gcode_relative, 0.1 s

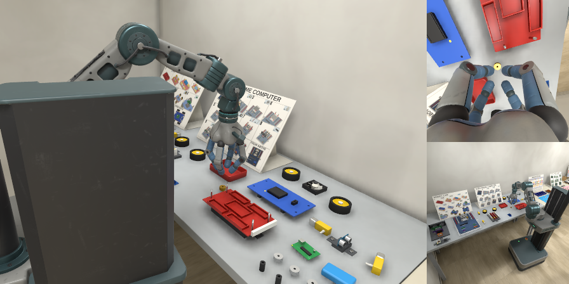R 180 -414 92, 0 0 -100, 77 64 0, 29, tips 0 -24 157, 24 0 157, 0 24 157, -24 0 157. Base. Camera -610 45 558, 82 -43 -39, -44 -89 5

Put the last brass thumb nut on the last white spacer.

G91 G1 X1.4 Y-0.3 Z-2.8 A-0.4 B0.3 C0.5 S29.1
